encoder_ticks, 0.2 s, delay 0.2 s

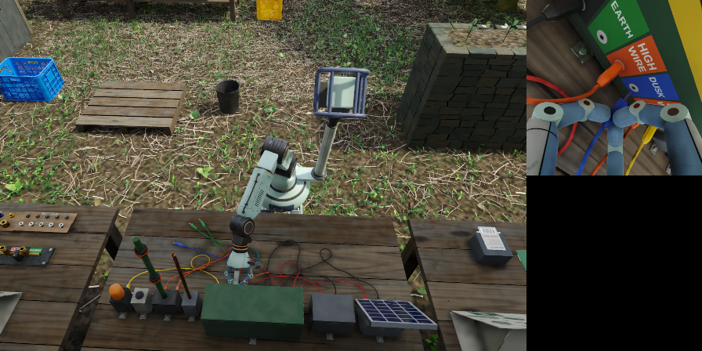R joints 21 16 87 32 26 22, 666 -188 43, 66 -6 -75, 30 -89 34, 7, tips 0 -13 133, 6 4 129, -11 8 133. Torso joints 26. Base. Camera 1265 -62 1359, -67 -2 -74, -3 100 0
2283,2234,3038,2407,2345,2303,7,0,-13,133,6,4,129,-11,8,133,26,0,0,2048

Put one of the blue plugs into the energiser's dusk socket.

2278,2247,3019,2387,2345,2330,0,0,-6,129,3,2,128,-4,1,126,26,0,0,2048
